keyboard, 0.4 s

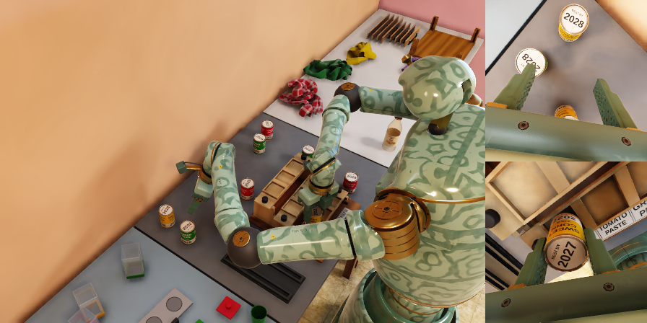R 233 1045 851, 0 100 -1, 85 0 53, 44. L -128 1015 880, -40 92 5, 13 0 99, 73. Base. Camera 1142, 1 70 72, 100 -2 0

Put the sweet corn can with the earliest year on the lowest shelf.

R> f10 x10
